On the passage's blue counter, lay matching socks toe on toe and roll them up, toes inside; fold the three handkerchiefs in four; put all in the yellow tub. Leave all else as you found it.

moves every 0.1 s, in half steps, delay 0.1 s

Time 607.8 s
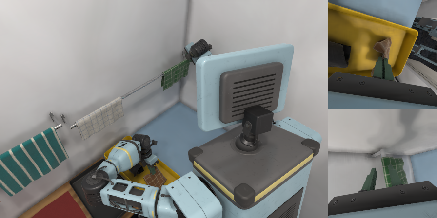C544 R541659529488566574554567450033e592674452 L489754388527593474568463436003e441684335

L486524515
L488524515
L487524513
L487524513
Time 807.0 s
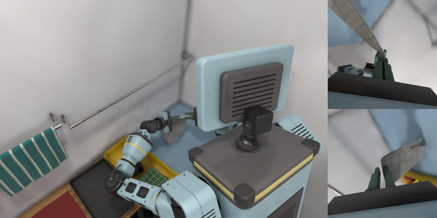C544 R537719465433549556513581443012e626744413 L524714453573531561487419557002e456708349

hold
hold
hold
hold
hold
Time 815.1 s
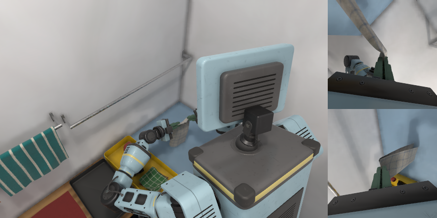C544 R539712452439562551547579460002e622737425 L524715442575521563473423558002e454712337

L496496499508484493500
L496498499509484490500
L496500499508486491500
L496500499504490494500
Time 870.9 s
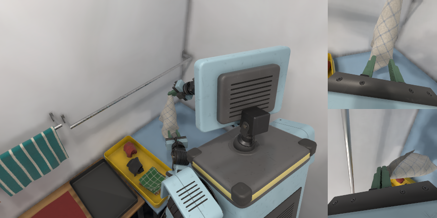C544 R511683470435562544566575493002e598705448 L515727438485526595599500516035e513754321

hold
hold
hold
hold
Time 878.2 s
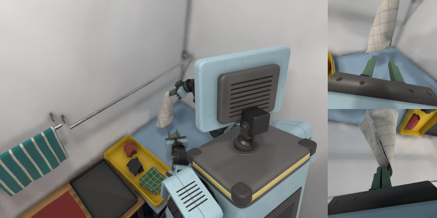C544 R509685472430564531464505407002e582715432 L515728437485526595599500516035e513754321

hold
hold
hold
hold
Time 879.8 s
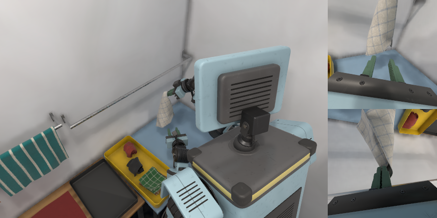C544 R506683469430565531464505407002e579713431 L515726441481524595598500519035e516754325

R483490487e492490503 L494494525505492503500
R483492487e494490500 L496494525505492503500
R483490489501500502500e497488505 L496494525504492501500
R487494494 L496498525504492501500
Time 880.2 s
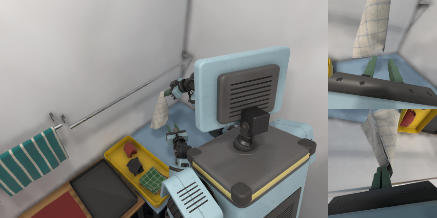C544 R502681467430565531464505407002e578710432 L514725446476521595597500524032e520753329

R492496494 L496500525504492501497
R494494496 L495496523504492501497
R495496497 L495498523504492501500e506494519
R497500499 L497500522504494501500e493496517
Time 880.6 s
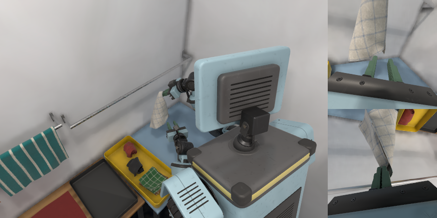C544 R500679465430564531464505407002e577709433 L513725452470517594595500531029e525752333

L497502522503496501500e489496517
L494502521503498501500
L494500521503498501497
L494504519503496501500e498496513
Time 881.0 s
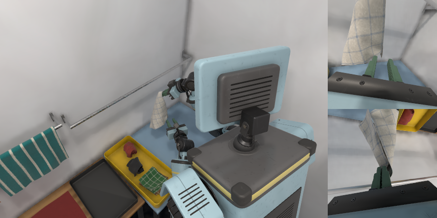C544 R499679465430564531464505407002e577709432 L512725457467514593594500534029e524751337

L496504518503496501500e492496513
L498502511503498501500
hold
L500500500
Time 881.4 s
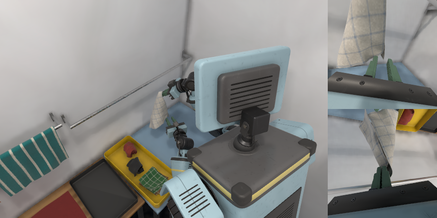C544 R499679465430564531464505407002e577709432 L511725461464512593593500536026e523750340

hold
hold
hold
hold
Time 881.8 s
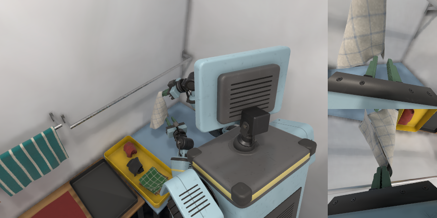C544 R499679465430564531464505407002e577709432 L511725461464512593593500536026e523750340

hold
hold
hold
hold
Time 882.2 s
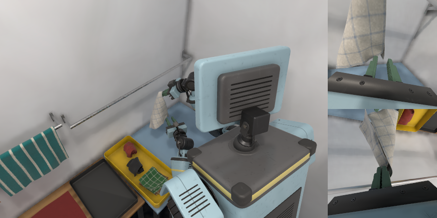C544 R499679465430564531464505407002e577709432 L511725461464512593593500536026e523750340

hold
L497500510500500500497
L495502516
L496502520
L496502520
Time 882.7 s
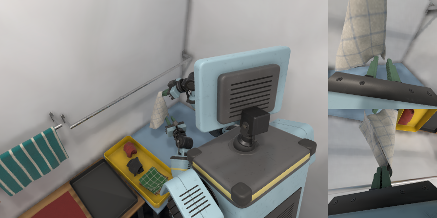C544 R499679465430564531464505407002e577709432 L510726463464512593593500536023e523750341

L496502520
L494502519
L491504518500500500497
L491504518500500500497
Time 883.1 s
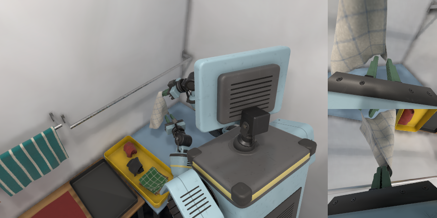C544 R499679465430564531464505407002e577709432 L509726467464512593593500536023e522748345

L494502519
L494502519
hold
hold
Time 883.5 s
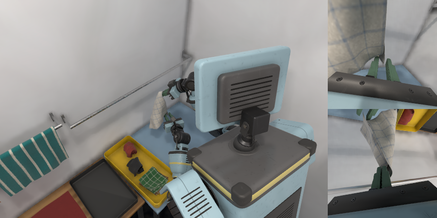C544 R499679465430564531464505407002e577709432 L508727471464512593593500536020e522747348

hold
hold
hold
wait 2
L499500504500500500497
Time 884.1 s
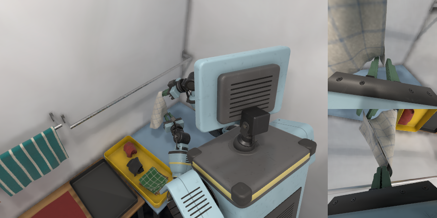C544 R499679465430564531464505407002e577709432 L508727471464512593593500536020e522747348

L500500506500500500494
L500500506500500500494
L499500504500500500495
L501500502500500500496
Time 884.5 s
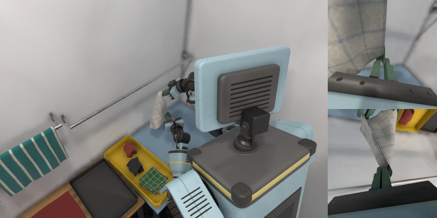C544 R499679465430564531464505407002e577709432 L508727472464512593593500536011e522746349

hold
L500500500500500500497
hold
hold
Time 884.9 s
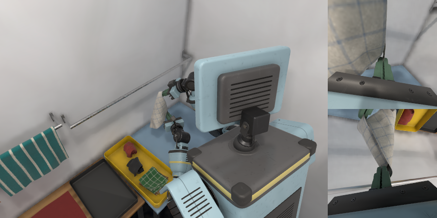C544 R499679465430564531464505407002e577709432 L508727472464512593593500536002e522746349

hold
hold
L499502498500500500504
hold
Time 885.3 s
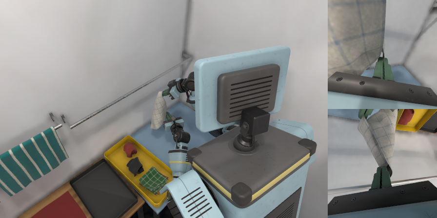C544 R499679465430564531464505407002e577709432 L508727472464512593593500536002e522746349

L500500500
hold
hold
hold
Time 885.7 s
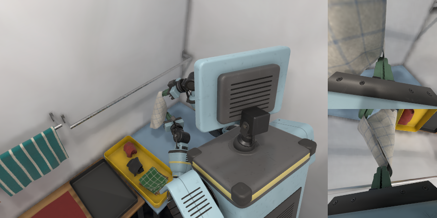C544 R499679465430564531464505407002e577709432 L507727472464512593593500536002e522746349

hold
hold
hold
R511500509495502504500 L508492493492504501500
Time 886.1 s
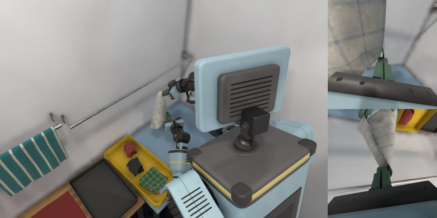C544 R499679465430564531464505407002e577709432 L508727472464512593593500536002e522746349

R523500518491504510500 L518484483482506502500
R530500521489504510500 L523480480477508501500
R530500519489506510500 L521482480477508501500
R529500518489506510500 L520482483478508503500
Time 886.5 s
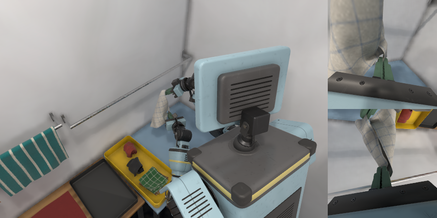C544 R504679468427562529461497408002e579711433 L511724469468523592595505531002e519746350

R528502514489506512500 L519484481478508503500
R529500511489504512500 L518482483480508503500e488488521
R531500511489504510500 L518484483480508503500
R529500509489506510500 L516484484478508503500
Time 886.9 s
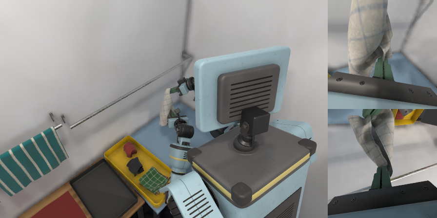C544 R511679471422557527459486410002e582715432 L515720465473537589596512525002e517744354

R528500507487506511500 L515486482478508503500
R529502505483504512500 L513484483480512511500
R528504503479504511500e515514501 L513486481483516518500
R530508500476504510500e528516507 L509486476486520522500
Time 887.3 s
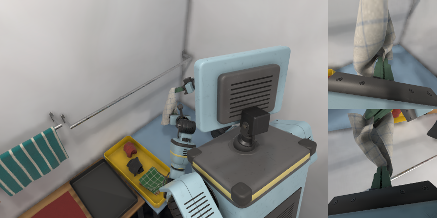C544 R517680473419553523457472414002e584718431 L518716461477548584597520515002e516741359

R534512499476502510500e535518511 L506486473486520522500
R537514496477502512500e541522507 L502486470484520522500
R535518492476504510500e541526503 L502488470484520522500
R537518490476504510500e542528500 L498488469486520522500
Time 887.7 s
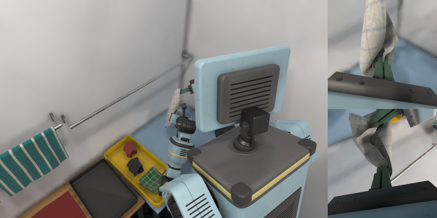C544 R524682472415550516458454422002e591722433 L519713455481554582593537497002e510739361

R536522488476502510500e546530497 L495490468486518522500
R535522486477502512500e548532492 L492490469484518522500
R531520485479502511500e545530491 L491492473486518520500
R520514491485502507500e530518494 L494496483491512511500
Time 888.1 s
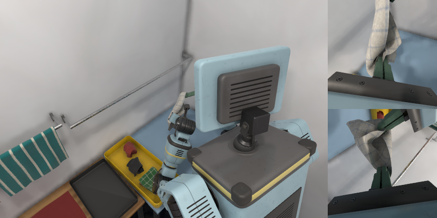C544 R532687469411545510461438432002e601729432 L518711449483560578585550480002e504737362

hold
R499500498
L499500503500500500500
hold
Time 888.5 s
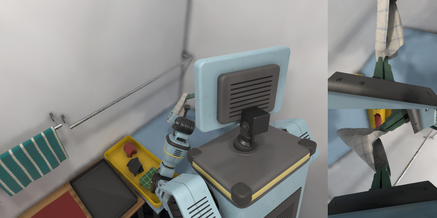C544 R533688468410543509462435435002e605731431 L518711447484561577582552476002e501736362

L500500500
hold
hold
hold
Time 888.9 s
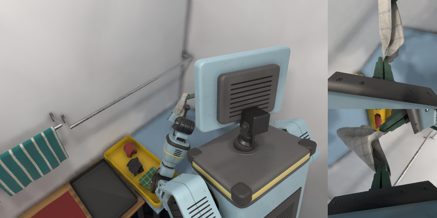C544 R533688468410543509462435435002e605731431 L518711447484561577582552476002e501736362

hold
hold
hold
hold
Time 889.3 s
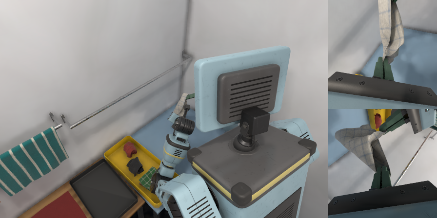C544 R533688468410543509462435435002e605731431 L518711447484561577582552476002e501736362

hold
hold
hold
hold
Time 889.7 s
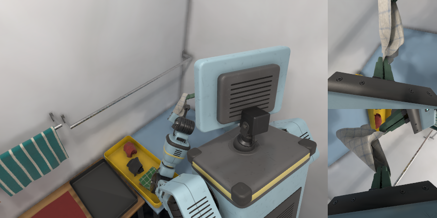C544 R533688468410543509462435435002e605731431 L518711447484561577582552476002e501736362

hold
hold
hold
hold
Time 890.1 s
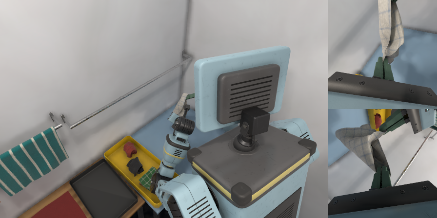C544 R533688468410543509462435435002e605731431 L518711447484561577582552476002e501736362

hold
hold
hold
hold
R512510492491502503500 L495498491493508511500
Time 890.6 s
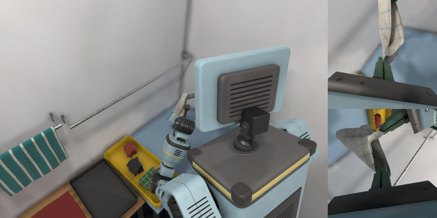C544 R533688468410543509462435435002e605731431 L518711447484561577582552476002e501736362

R523520482480502509500 L488498483487516519500
R526524476475504508500e523530473 L485500480489522523500
R525524475474506505500e534526482 L483500482494524525500
R526526472473508501500e531524479 L482500483496526525500
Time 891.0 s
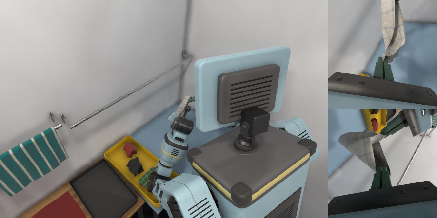C544 R537691465409540506464426443002e607735427 L516711444485564575573559465002e496734363

R526530472471508501500e521526470 L482502483496526525500
R526532470471506501500e528526469 L482502483496526525500
R526534470473506501500e541526471 L483504482496526525500
R528534469473506503500e537526466 L482502483498526524500
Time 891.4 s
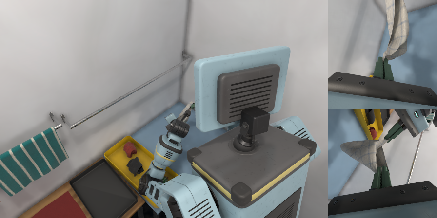C544 R543698459408540502462415462002e613741422 L512711441487564576553569451002e487733359

R528536469473506503500e524528454 L482504483498526524500
R527538468473506501500 L479506482496526525500
R526538466473508501500 L479506482496526525500
R528542463471508501500 L479510482496526525500
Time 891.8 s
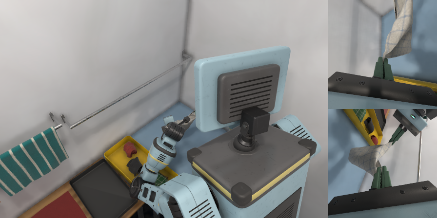C544 R549705453408539499462409481002e620747412 L508711437490564576529575441002e477730354

R526540466473506503500 L481508481497524522500
R516524480484504501500 L487504487499514515500
hold
hold
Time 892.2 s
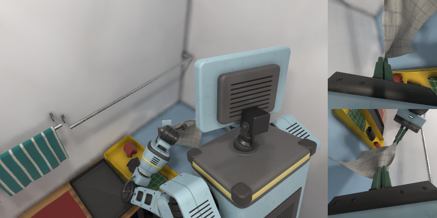C544 R554713446407537497463407499002e623751401 L504713433492564576507577436002e470728348

hold
hold
hold
hold
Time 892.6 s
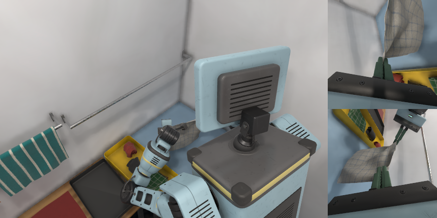C544 R554713446407537497463407499002e623751401 L504713434492564576507577436002e470728348

R500500500
hold
hold
hold
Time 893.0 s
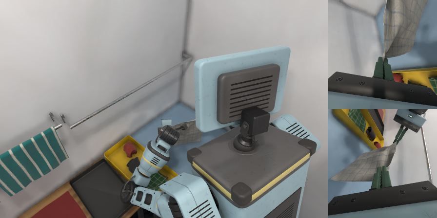C544 R554713446407537497463407499002e623751401 L504713434492564576507577436002e470728348

hold
hold
hold
hold
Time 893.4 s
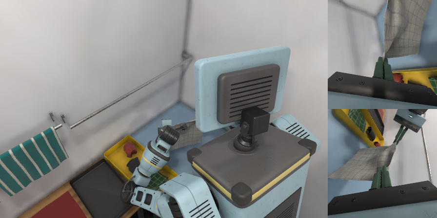C544 R554713446407537497463407499002e623751401 L504713434492564576507577436002e470728348

hold
hold
hold
R503508501499500498500 L501510502
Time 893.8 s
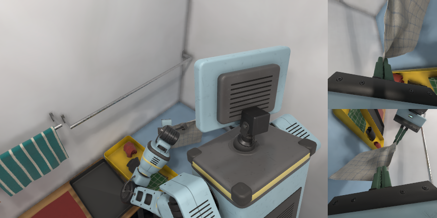C544 R554713446407537497463407499002e623751401 L504713434492564576507577436002e470728348

R505514503501500496500 L501518502498500501500
R506518504 L499522503
R504516507501498496500 L497518505497500499500
R503514509501498496500 L498516507
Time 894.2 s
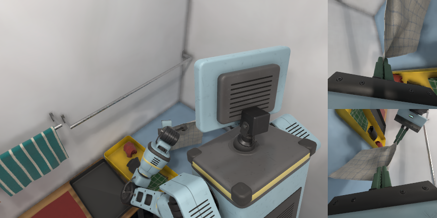C544 R555715447408539497461408499002e625752400 L504716434492565576507576436002e470729347

R502512512500500494500 L498512511497500499500
R499512515499500492500 L496512514496500501500
R497510516499500492500e512494523 L496510518496500501500
R494510519499500492500e518492528 L496510520
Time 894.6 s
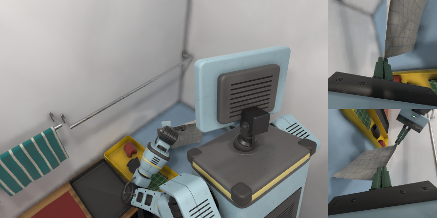C544 R555718449410543496457410499002e626751403 L503719436492566574507575434002e470729347

R493510522502500493500e518490528 L495510523497500499500
R493510522502500493500 L495508523496500499500
R494512521499500492500 L494510521
R494514521499500492500 L494512521496502499500
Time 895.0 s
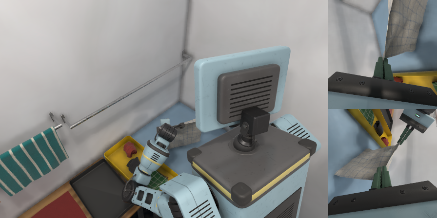C544 R553720453412548496452412498002e629749408 L502721441492568573507573432002e471728349

R494516521501500489500 L494516519
R496516520502500489500 L496516518496500499500
R496516520501498489500 L496518518
R496520520501498489500 L496518520496500499500
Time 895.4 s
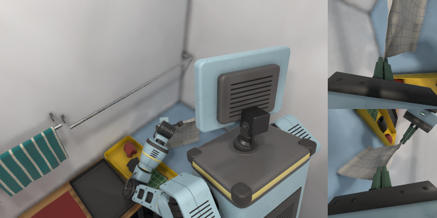C544 R552723457416553496447415498002e629747413 L501724445493570571507571430002e472728351

R494520521501500489500 L496518520496500499500
R494520519501500489500 L494518521496500499500
R496520518501500489500 L494520521496500499500
R496520520501500489500 L496520520496500499500
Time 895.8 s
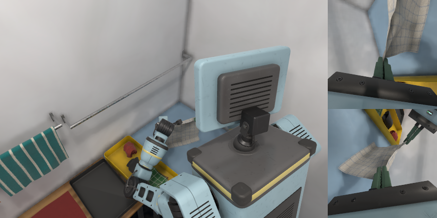C544 R551728462421561495439420497002e628745417 L500728449493573568508569428002e473727353

R496518518501500491500 L498518518496500499500
R498512511 L497512510
R499504503501500497500
hold
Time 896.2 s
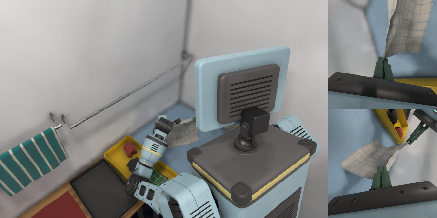C544 R550731466424565496435424497002e628744419 L499732453493575566508567426002e474727355

hold
hold
hold
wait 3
R501508516498502494500 L502508512498498501500
